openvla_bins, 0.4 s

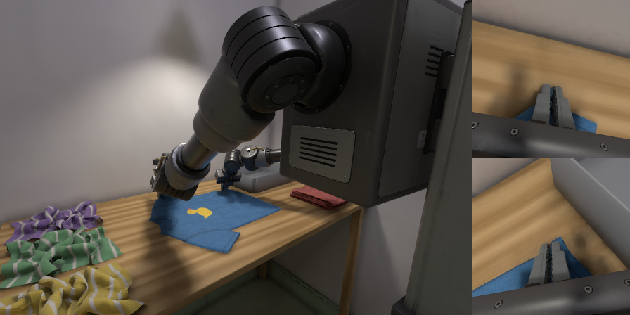R -56 144 1119, -21 64 74, 95 -5 31, 5. L -326 163 1013, -40 66 63, 78 -11 61, 6. Base. Camera 391, 2 -98 -21

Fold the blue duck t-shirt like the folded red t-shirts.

128 128 128 127 128 128 3 128 128 128 128 128 128 1 128 128 128
